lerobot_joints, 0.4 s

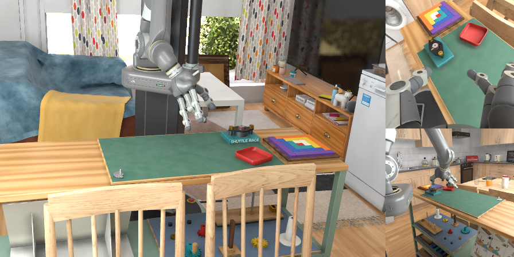R joints -41 14 -16 138 66 52 -50, 356 353 964, -9 67 -74, 99 -3 -15, 84, tips 0 -55 176, 30 123 158, 0 52 178, -30 123 158. Torso joints 743. Base. Camera 1932 751 1494, -90 -26 -35, -29 95 6
{"j1.pos": -41.4, "j2.pos": 13.7, "j3.pos": -15.6, "j4.pos": 138.4, "j5.pos": 65.6, "j6.pos": 52.0, "j7.pos": -50.2, "grip.pos": 55, "thumb_x.pos": 0.0, "thumb_y.pos": -55.2, "thumb_z.pos": 176.0, "index_x.pos": 30.3, "index_y.pos": 123.2, "index_z.pos": 158.4, "middle_x.pos": 0.0, "middle_y.pos": 52.5, "middle_z.pos": 178.1, "ring_x.pos": -30.3, "ring_y.pos": 123.2, "ring_z.pos": 158.4, "t1.pos": 743.0, "forward.pos": 0.0, "left.pos": 0.0, "turn_left.pos": 0.0}

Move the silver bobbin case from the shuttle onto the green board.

{"j1.pos": -38.0, "j2.pos": 15.9, "j3.pos": -7.5, "j4.pos": 137.8, "j5.pos": 74.0, "j6.pos": 55.4, "j7.pos": -64.1, "grip.pos": 56, "thumb_x.pos": 0.0, "thumb_y.pos": -55.1, "thumb_z.pos": 176.1, "index_x.pos": 30.3, "index_y.pos": 125.5, "index_z.pos": 156.8, "middle_x.pos": 0.0, "middle_y.pos": 52.8, "middle_z.pos": 178.1, "ring_x.pos": -30.3, "ring_y.pos": 125.5, "ring_z.pos": 156.8, "t1.pos": 742.8, "forward.pos": 0.0, "left.pos": 0.0, "turn_left.pos": 0.0}
